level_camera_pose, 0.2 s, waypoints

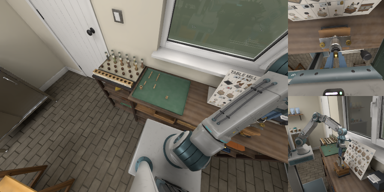R 716 546 177, -8 98 -19, 92 0 -40, 15. Base. Camera 754, 0 87 50, 100 0 0
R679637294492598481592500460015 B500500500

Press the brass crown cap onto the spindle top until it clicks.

R679639294492598481592500460000
